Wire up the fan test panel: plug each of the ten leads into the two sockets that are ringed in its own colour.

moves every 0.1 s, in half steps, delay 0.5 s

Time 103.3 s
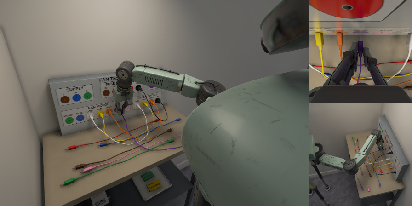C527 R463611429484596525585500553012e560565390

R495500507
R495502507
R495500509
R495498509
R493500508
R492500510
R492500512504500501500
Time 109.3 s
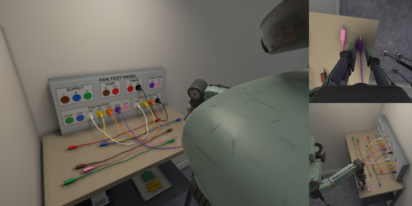C527 R564622413523596519563500422022e621567347

R500530500500494500500e505510498
R500524500
R500516500
R500508500
hold
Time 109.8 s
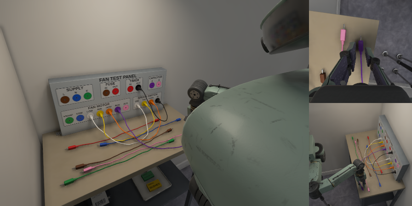C527 R564623414523596519563500423022e621567347

hold
R500500500500500500478
hold
hold
hold
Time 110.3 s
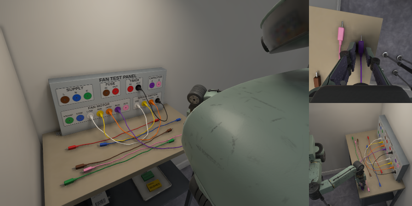C527 R564628414522596519565500424022e622570347

hold
hold
hold
hold
hold
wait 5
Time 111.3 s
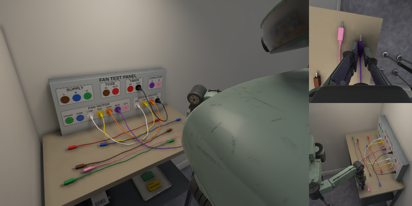C527 R564628414522596519565500424013e622570347

R497478503500498500500
R488454509500490500500
R465440526500472500500
R441438547500456500500e469478540
R426438561500444500500e459478551
R417436566500438500500e455484556
R417436568502434501500e452490557
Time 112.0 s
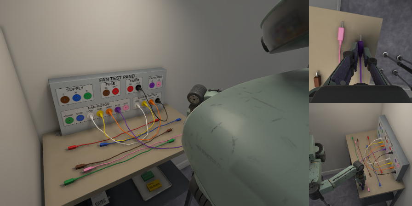C527 R564628414522596519566500424012e622569347

R415438566502434501500e448492558
R415438566504436501500e444494557
R415438567504436501500e440496555
R417438568502434501500e431494556
R417440566503436499500e426494554
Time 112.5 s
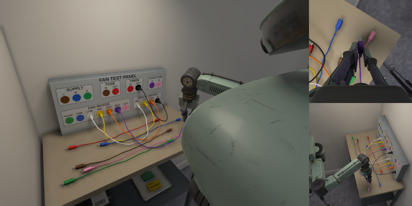C527 R549611426513596526590500456012e613564357

R420442563504440501500e421490551
R427448557504446501500e421490544
R442462545502460501500e434492532
R459478532503476499500e450494521
R481492517e478498509
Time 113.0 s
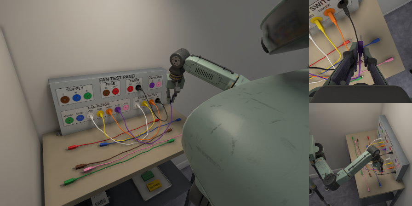C527 R527594444495596529599501514012e597562373

R496498505502498501500e497502501
R502500501e503500499
hold
hold
R499500504
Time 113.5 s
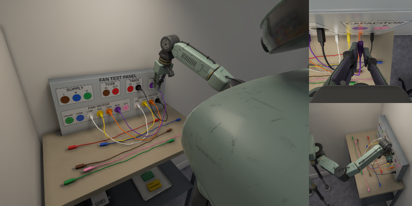C527 R509583457484595525585500553012e579560383

R497500508498498499500
R495500509
R493500508
R495500509
R495500509
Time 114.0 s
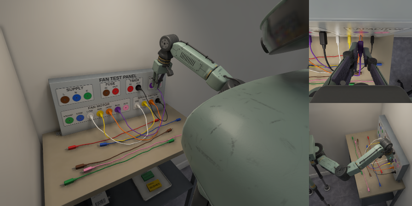C527 R509582457483595526584500554012e578560383

R492500510502500501500
R492500510504500501500
R492500512506500502500
R492502512505500504500
R491502514507500505500
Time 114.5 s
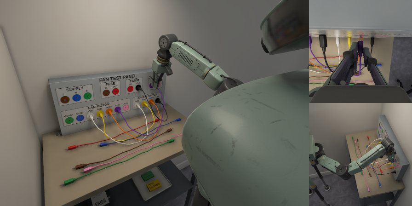C527 R508583459484596524584500555012e575560384

R490502516509500505500
R488502517509500505500
R488502515507500505500
hold
hold
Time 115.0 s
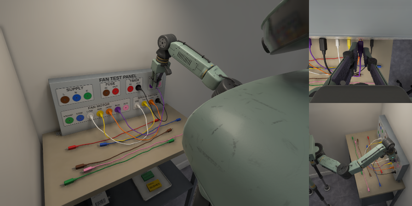C527 R507583461484595525584500555012e574560385

R492502510504500501500
R495500507500500500500
R497500501496500499500
R500498500496500499500
hold
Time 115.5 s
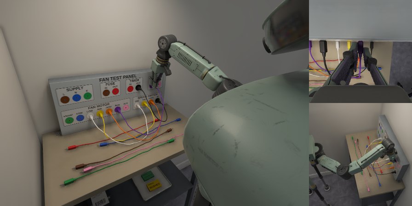C527 R506583462482595527584500554012e574561385

R501500498
hold
hold
R501500498498498499510
hold
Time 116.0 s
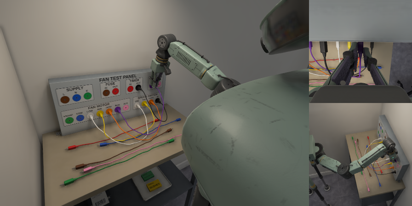C527 R506582462483595525584501554012e573560385

hold
hold
R500492500500502500500
R505474498500506500500
R519464488500514500500e509474486
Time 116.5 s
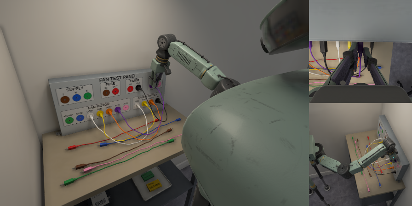C527 R506583462483595525584501555014e573560385

R543472473500528500500e538474475
R567492460501542498500e565482466
R577518455500552500500e577496461
R581540452500558500500e579502458
R578554453498560499500e572508459
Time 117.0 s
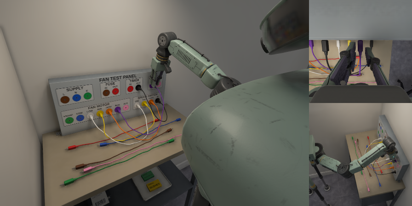C527 R507579461484595525585501552022e572559385

R578562453498562499500e565508459
R572564458497560501500e556510462
R572570458497562501500e551512463
R570572459497562501500e544514467
R568574458498560499500e541514468
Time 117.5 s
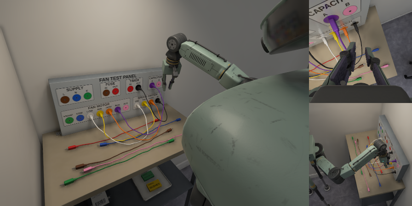C527 R525582450496595530599500512022e588556376

R566574457498560499500e536514470
R566572457498562499500e534512470
R563570461497558501500
R557566465498552499500
R538554477500536500500
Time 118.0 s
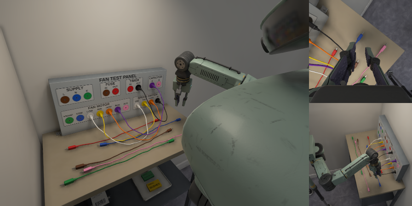C527 R542598440510595528593501463022e603559366

R519538488500520500500
R506518494
R501504498
hold
hold
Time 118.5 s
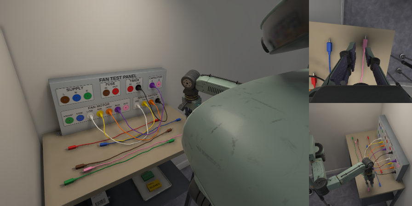C527 R560619429524596517559500419022e612563358

R499514502
R502526501
R500530500e501508503
R500524500
R500516500
R500510500
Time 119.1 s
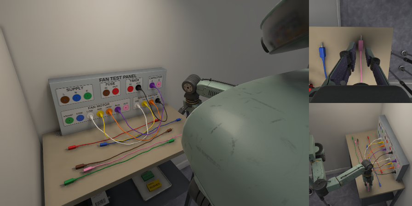C527 R562622427524596516554500416022e614565357

R500504500
hold
R500500500500502500478
hold
R500500500500500500500
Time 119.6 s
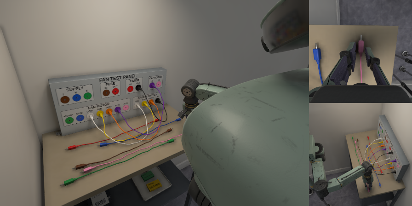C527 R562628428525596516554500416022e614568358

hold
hold
hold
hold
hold
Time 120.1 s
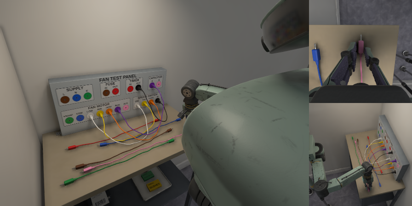C527 R562629428525596516553500416019e614568358

R500476500
R497450503500496500500
R485428514500480500500e487468502
R469422527500462500500e480468510
R452426540500448500500e471474522
